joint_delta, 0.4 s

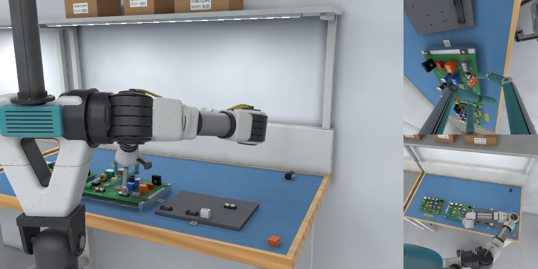R joints 73 50 -80 133 -127 78 140, 447 -58 83, 46 22 -86, -54 84 -7, 51, tips 0 53 154, 20 10 201, -19 9 201. Torso joints 385. Base. Camera -834 -446 599, 97 9 -25, 9 -100 -2

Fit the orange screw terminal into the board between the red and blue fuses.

R598239392385439717367485t500500500i493499499m506499498 B500500500
